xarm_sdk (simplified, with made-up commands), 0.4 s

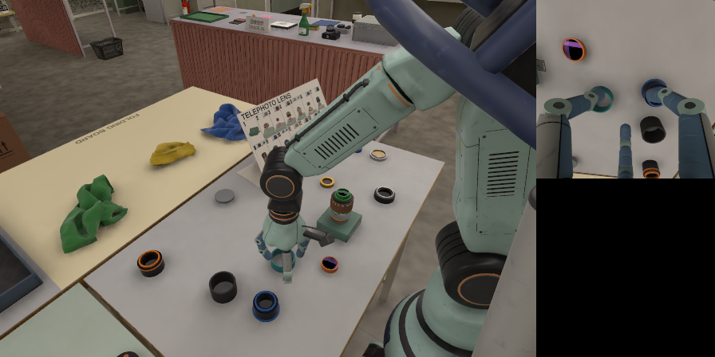R 300 124 104, 0 -2 -100, 34 94 -1, 66, tips 0 -41 147, 36 20 146, -36 20 146. Base. Camera 38 500 701, 49 -62 -62, -80 -60 -4
arm.set_servo_cartesian([299.8, 123.8, 103.5, -179.2, 0.2, 160.0])
arm.set_gripper_position(397)
arm.move_thumb(0.0, -41.2, 146.6)
arm.move_index(35.7, 20.4, 146.1)
arm.move_middle(-36.0, 20.5, 146.4)
base.move(0.0, 0.0, 0.0)

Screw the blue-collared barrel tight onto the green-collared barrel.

arm.set_servo_cartesian([303.7, 190.8, 68.9, -179.9, 0.0, 173.4])
arm.move_thumb(0.0, -41.3, 146.5)
arm.move_index(35.2, 20.2, 146.0)
arm.move_middle(-36.1, 20.5, 146.3)
